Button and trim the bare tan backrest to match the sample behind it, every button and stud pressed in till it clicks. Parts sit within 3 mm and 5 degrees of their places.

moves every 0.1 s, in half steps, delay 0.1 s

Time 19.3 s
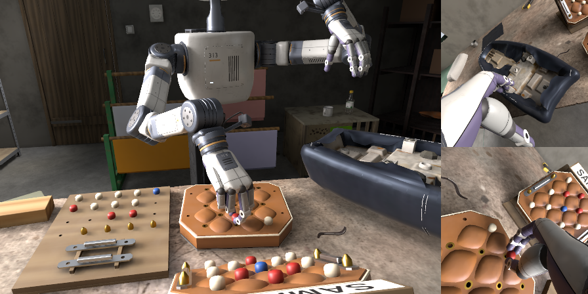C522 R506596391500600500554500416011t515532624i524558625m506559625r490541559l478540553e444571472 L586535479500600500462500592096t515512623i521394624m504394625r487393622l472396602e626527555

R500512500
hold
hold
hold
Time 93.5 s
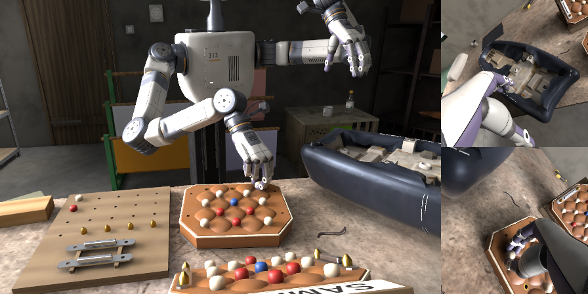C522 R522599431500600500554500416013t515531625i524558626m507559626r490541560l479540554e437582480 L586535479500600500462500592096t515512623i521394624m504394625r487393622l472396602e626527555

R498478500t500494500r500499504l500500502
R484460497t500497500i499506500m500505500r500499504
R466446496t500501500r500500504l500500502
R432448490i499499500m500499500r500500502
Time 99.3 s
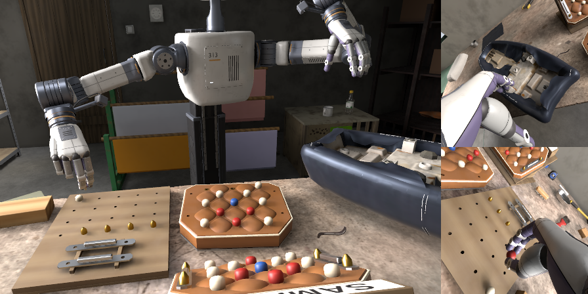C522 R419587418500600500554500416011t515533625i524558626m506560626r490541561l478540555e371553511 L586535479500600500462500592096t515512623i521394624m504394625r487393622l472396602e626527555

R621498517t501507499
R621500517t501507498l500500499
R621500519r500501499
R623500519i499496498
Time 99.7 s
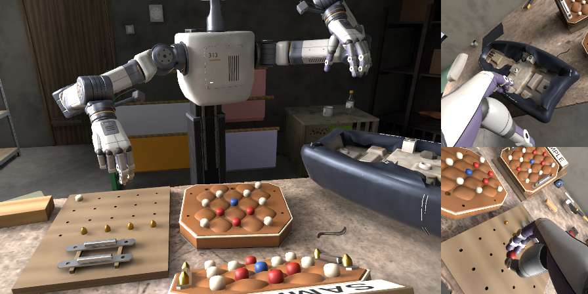C522 R442587421500600500554500416011t515533625i524557626m506560626r490541560l478540554e377557504 L586535479500600500462500592096t515512623i521394624m504394625r487393622l472396602e626527555

R623500519
R623500519
R621500519
R621502517t501505499i499497499
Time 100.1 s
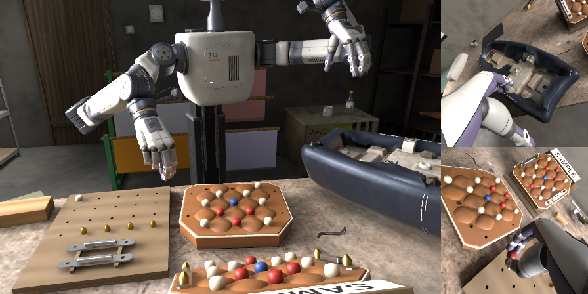C522 R467587425500600500554500416011t515533624i524557625m506560626r490542560l478540554e390568493 L586535479500600500462500592096t515512623i521394624m504394625r487393622l472396602e626527555

R623502519
R621508519r500499500
R617514518r500499501
R603522516
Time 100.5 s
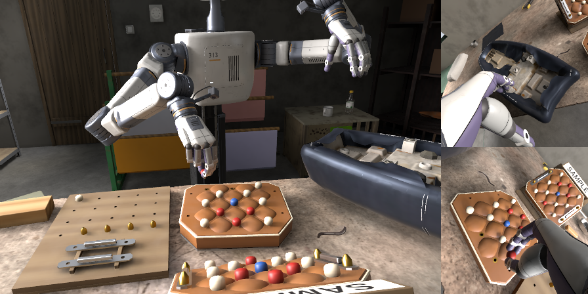C522 R491588429500600500554500416011t515532625i524557625m506560626r490541560l478540554e409574484 L586535479500600500462500592096t515512623i521394624m504394625r487393622l472396602e626527555

R581522512
R552516509
R522508503
R504502500
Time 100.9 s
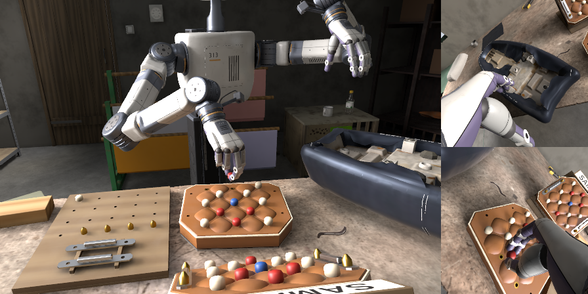C522 R505591431500600500554500416011t515532625i524557625m506560626r490541560l478540554e422578480 L586535479500600500462500592096t515512623i521394624m504394625r487393622l472396602e626527555

hold
hold
R500512502
R502522502
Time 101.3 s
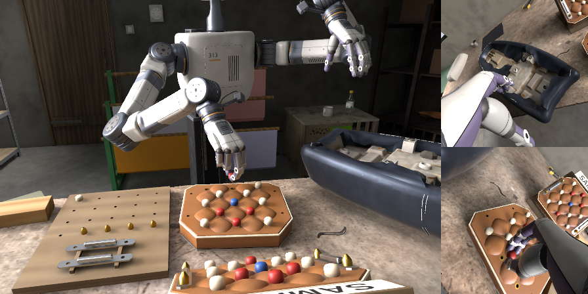C522 R505592431500600500554500416011t515532625i524557625m506560626r490541560l478540554e423579480 L586535479500600500462500592096t515512623i521394624m504394625r487393622l472396602e626527555

R500528502
R500522500
R500518500
R500514500
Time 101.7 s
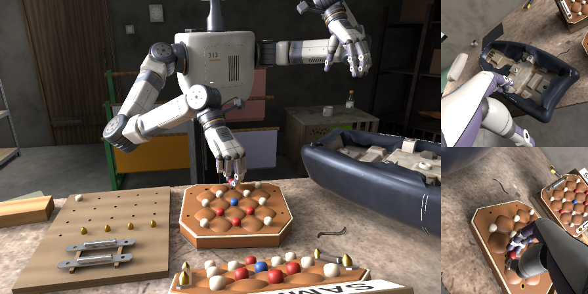C522 R505596431500600500554500416011t515532625i524557625m506560626r490541560l478540554e422580482 L586535479500600500462500592096t515512623i521394624m504394625r487393622l472396602e626527555

R500514500
R500512500
R500508500
hold
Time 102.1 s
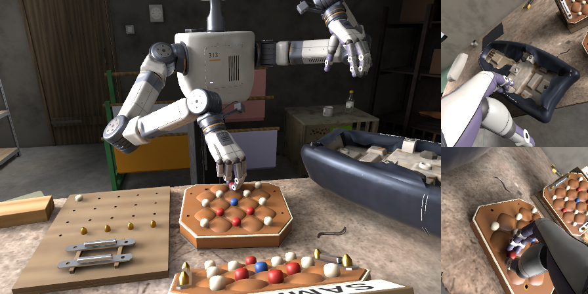C522 R506599431500600500554500416011t515532625i524558625m506560626r490541560l478540554e422581483 L586535479500600500462500592096t515512623i521394624m504394625r487393622l472396602e626527555

hold
Rt500503499i500498499m500499499
R500500500t500499500i500499500m500499500
R500498500t500498500i500502500m500502500
R500494500t500496500i500505500m500504500
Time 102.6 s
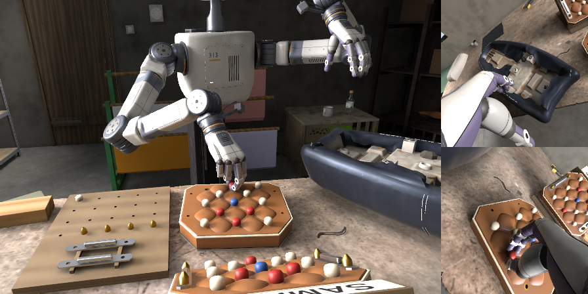C522 R506599431500600500554500416012t515532625i524558625m506560625r490541560l478540554e422581483 L586535479500600500462500592096t515512623i521394624m504394625r487393622l472396602e626527555

R500488500t500492500i500511500m500509500r500500501l500500501
R498478500t500495500m500507500r500500502l500500502
R486462501i500505500m500504500l500500503
R470448500r500500502l500500502
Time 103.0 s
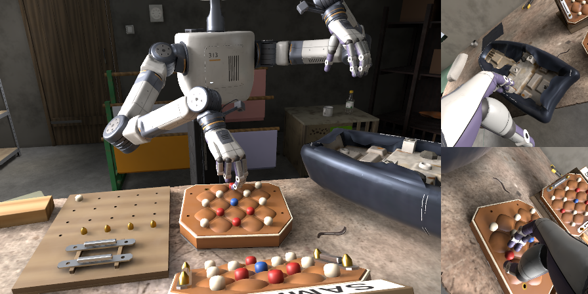C522 R505597431500600500554500416027t515525625i524567626m506567626r490541561l478540555e422581482 L586535479500600500462500592096t515512623i521394624m504394625r487393622l472396602e626527555

R436450499t500501500r500500502l500500502
R406464497r500500502
R384480496r500500502
R382492498l501500501
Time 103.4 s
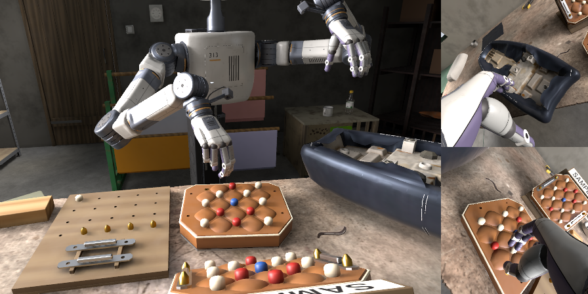C522 R494588431500600500554500416027t515526625i524568625m506568625r490541564l478540558e414576483 L586535479500600500462500592096t515512623i521394624m504394625r487393622l472396602e626527555

R382498498r500499501
R382502498r500499501
R382500496l500499501
R382502496
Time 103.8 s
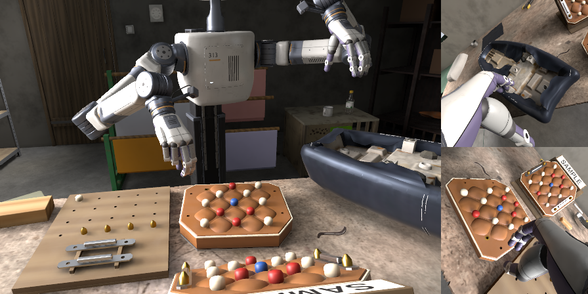C522 R471587430500600500554500416027t515526625i524568625m506568625r490540566l479540559e394571492 L586535479500600500462500592096t515512623i521394624m504394625r487393622l472396602e626527555

R380500495
R380502497
R388498498e434426563
R396498496e459472558
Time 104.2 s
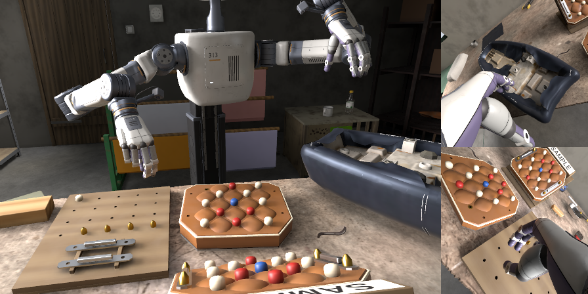C522 R448587430500600500554500416027t515526625i524568625m506568625r490540566l478539559e376558505 L586535479500600500462500592096t515512623i521394624m504394625r487393622l472396602e626527555

R396502496e481520553
R388508496
R382512498
R386518498
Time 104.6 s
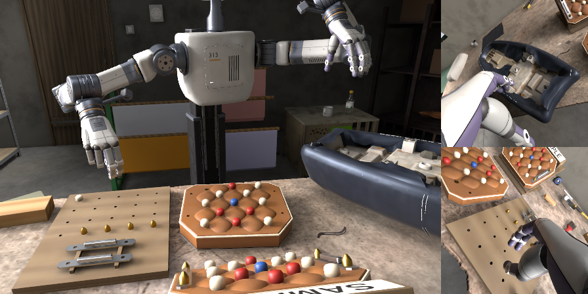C522 R427587429500600500554500416027t515526625i524568625m506568625r490540566l478539559e370558516 L586535479500600500462500592096t515512623i521394624m504394625r487393622l472396602e626527555

R404522499
R428520498
R456514498
hold
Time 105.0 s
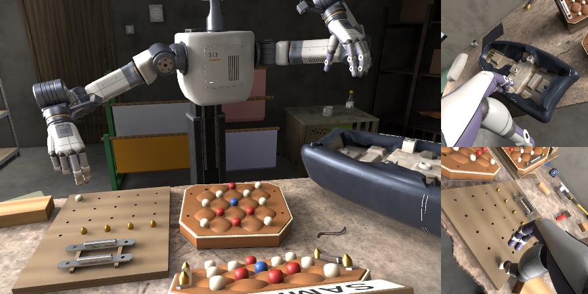C522 R407591429501600500554500416027t515526625i524568625m506568625r490540566l478539559e371565523 L586535479500600500462500592096t515512623i521394624m504394625r487393622l472396602e626527555

hold
hold
R500500500
hold
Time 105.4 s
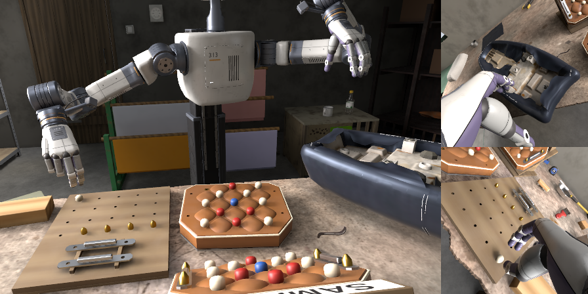C522 R405592428500600500554500416027t515526625i524568625m506568625r490540566l478539559e371565524 L586535479500600500462500592096t515512623i521394624m504394625r487393622l472396602e626527555

R500518500
R502540500
R502554500
R500550500
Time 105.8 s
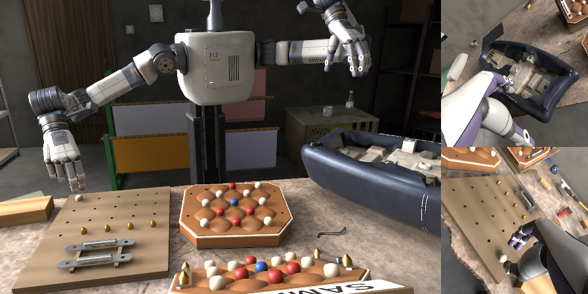C522 R405597428500600500554500416027t515526625i524568625m506568625r490540566l478539559e371567524 L586535479500600500462500592096t515512623i521394624m504394625r487393622l472396602e626527555

R500540500
R500528500
R500516500
hold
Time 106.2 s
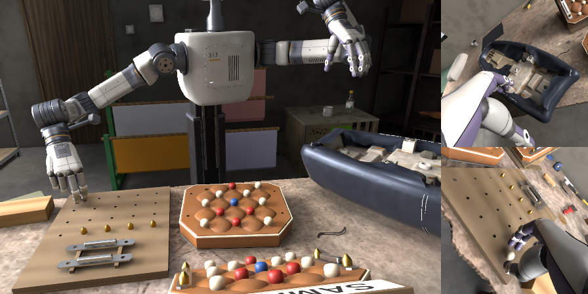C522 R405604428500600500554500416027t515526625i524568625m506568625r490540566l478539559e372570525 L586535479500600500462500592096t515512623i521394624m504394625r487393622l472396602e626527555

hold
Rt500503500i500497500m500497500
Rt500506500i500495500m500495500
Ri500495500m500495500
Rt500505500i500494500m500495500
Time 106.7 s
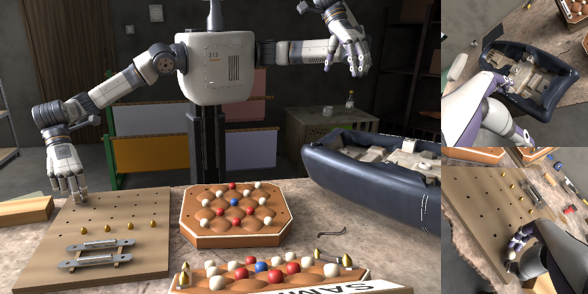C522 R405604428500600500554500416020t515529625i524564626m506565626r490540566l478539559e372570526 L586535479500600500462500592096t515512623i521394624m504394625r487393622l472396602e626527555

Rt500505500i500494500m500495500
Rt500505500i499494500m500495500
Rt500501500i499494500m500494500
Rt500505498i499498499m500498499
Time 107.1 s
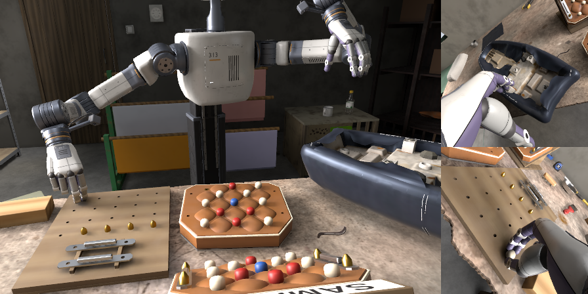C522 R405604428500600500554500416012t515532625i524559626m506560626r490540566l478539559e372570526 L586535479500600500462500592096t515512623i521394624m504394625r487393622l472396602e626527555

Rt500508497i499497498m500498498r500501498l501500498
R500496500t501510497r500500497
R500486500t501508498r500500497l501500497
R502466500r500500497
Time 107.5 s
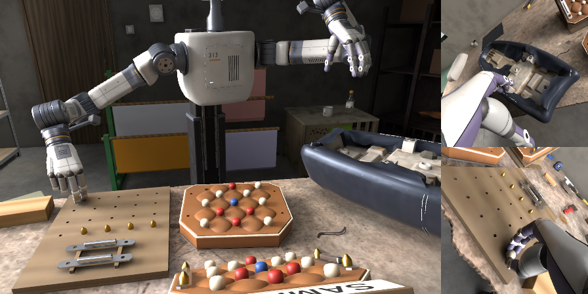C522 R405604428500600500554500416011t515533624i524559625m506560625r490540564l479539558e372570526 L586535479500600500462500592096t515512623i521394624m504394625r487393622l472396602e626527555

R506446500m500497499r500500497l500500498
R526432499
R554426501r500501498l500501498e489458473
R584442503e490454469
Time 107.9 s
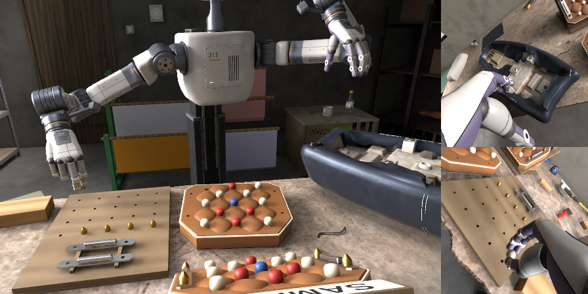C522 R408593428500600500554500416011t515533624i524559625m506560625r490540561l479539555e371567524 L586535479500600500462500592096t515512623i521394624m504394625r487393622l472396602e626527555

R606466504
R616490502
R616498500
R608500502e513460447
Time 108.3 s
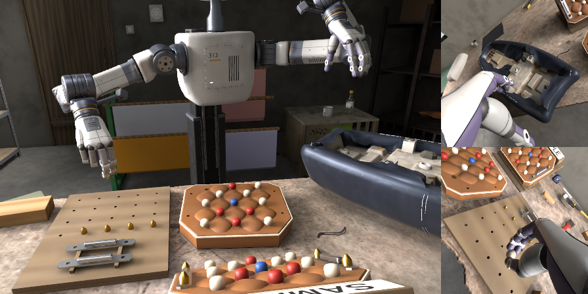C522 R429587429499600500554501416011t515533624i524559625m506560625r490541560l479540554e370557516 L586535479500600500462500592096t515512623i521394624m504394625r487393622l472396602e626527555

R602500504e533514446
R602500502e553562443
R610502502e569578438
R616502500
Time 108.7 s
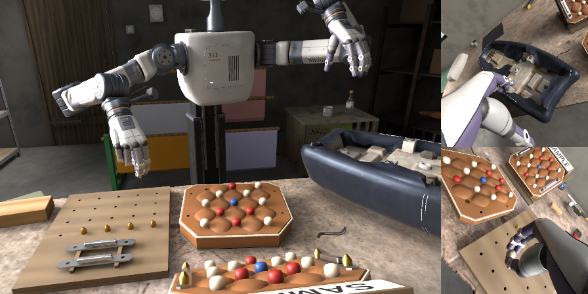C522 R449587429500600500554500416011t515533624i524559625m506560625r490541560l479540554e376557506 L586535479500600500462500592096t515512623i521394624m504394625r487393622l472396602e626527555

R622502503
R620504503
R616512504
R604520502
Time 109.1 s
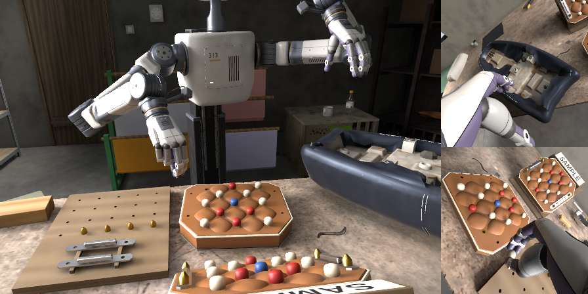C522 R473588430500600500554500416011t515533624i524559625m506560625r490541560l479540554e393570493 L586535479500600500462500592096t515512623i521394624m504394625r487393622l472396602e626527555

R586522503
R558518501t500506498r500501499
R530510502
hold
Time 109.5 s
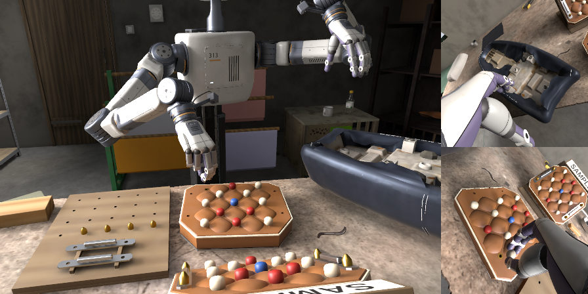C522 R488591430500600500554500416011t515533624i524559625m506560625r490541559l479540554e407576486 L586535478500600500462500592096t515512623i521394624m504394625r487393622l472396602e626527555

hold
hold
R500512502
R500524502
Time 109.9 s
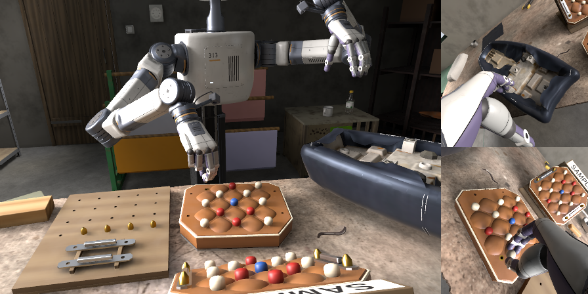C522 R488592430500600500554500416011t515533624i524559625m506560625r490542559l479540554e408577486 L586535479500600500462500592096t515512623i521394624m504394625r487393622l472396602e626527555

R500528502
R498522502
R500518502
R500514500
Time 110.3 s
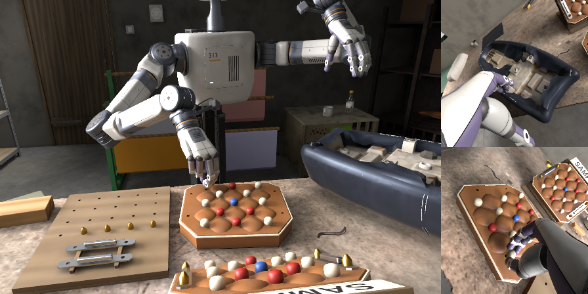C522 R488596431500600500554500416011t515533624i524559625m506560625r490542559l479540554e407578487 L586535479500600500462500592096t515512623i521394624m504394625r487393622l472396602e626527555

R500512500
R500512500
hold
R500504500
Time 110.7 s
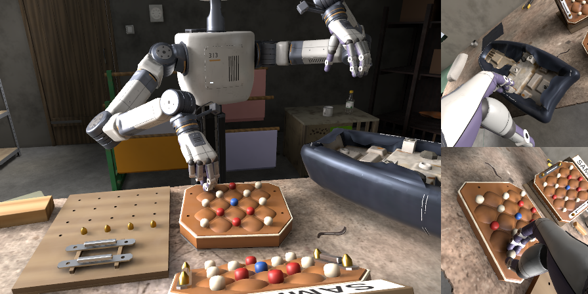C522 R488599431500600500554500416011t515533624i524559625m506560625r490542559l479540554e407579488 L586535479500600500462500592096t515512623i521394624m504394625r487393622l472396602e626527555

hold
hold
Rt500503499i500498499m500498499
Rt501500500i500500501m500499500
